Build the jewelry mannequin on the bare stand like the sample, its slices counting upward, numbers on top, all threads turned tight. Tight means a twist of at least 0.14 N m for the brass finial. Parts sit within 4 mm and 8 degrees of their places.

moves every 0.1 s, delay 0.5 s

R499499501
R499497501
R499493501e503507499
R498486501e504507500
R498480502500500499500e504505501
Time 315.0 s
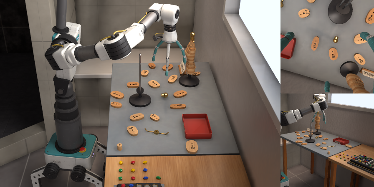C533 R539760724500600500514500599175t500404700i583548700m417548700e476700658

R498476502e501498502
R498471502e501493504
R498467501e501490506
R498468501e501487507
R500471501e500485506
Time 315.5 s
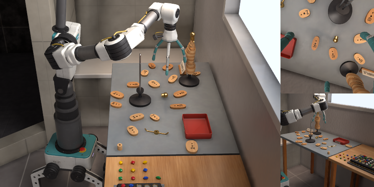C533 R539758724500600500514500599175t500404700i583548700m417548700e477701658

R500474501e499484505
R500472501e499483505
R499472501e499482505
R499475502e499483504
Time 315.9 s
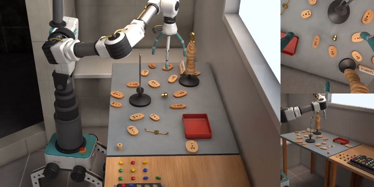C533 R539748724501600500514500599175t500404700i583548700m417548700e477698659

R499476502e500483504
R499473501e500482504
R499471501e500481504
R499471501e500481504
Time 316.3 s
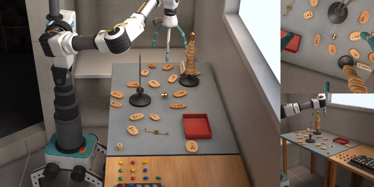C533 R539739724501600500514500599175t500404700i583548700m417548700e476692662

R499476502e500483503
R500477501e501483503
R500475501e501482503
R499472501e501481503
